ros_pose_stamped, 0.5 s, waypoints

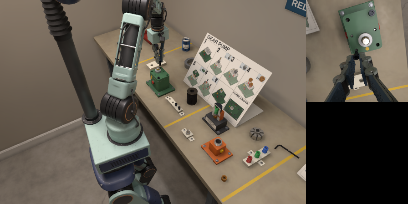R 349 398 1016, 0 1 -100, -99 -13 0, 12. Base. Camera -48 -648 1805, 22 67 -71, 93 -37 -6
pose: {position: {x: 0.3492, y: 0.3980, z: 1.0158}, orientation: {x: -0.752, y: 0.659, z: 0.002, w: 0.002}}
gripper: {position: 0.0119}
base: {forward: 0.0000, left: 0.0000, turn_left: 0.000}

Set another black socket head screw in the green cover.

pose: {position: {x: 0.3502, y: 0.3976, z: 0.9930}, orientation: {x: -0.752, y: 0.659, z: 0.002, w: 0.002}}
gripper: {position: 0.0000}
base: {forward: -0.0002, left: 0.0001, turn_left: 0.000}
